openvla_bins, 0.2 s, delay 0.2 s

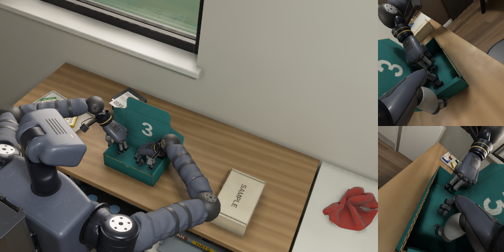R -177 162 1765, -8 70 71, -81 -46 36, 27, tips 15 29 123, 23 71 124, 6 72 125, -10 41 64, -21 39 58. L -303 99 1794, -12 66 74, -89 -40 21, 14, tips 15 -31 124, 23 -60 124, 6 -60 123, -10 -43 53, -22 -42 51. Base. Camera 2160, 8 -71 -70

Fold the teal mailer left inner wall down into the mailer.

128 128 128 128 128 128 93 128 128 128 128 128 128 128 128 128 128 128 128 128 128 128 129 126 126 123 135 120 0 128 125 127 128 129 128 128 130 128 128 128 128 128 128 128 128 128 128
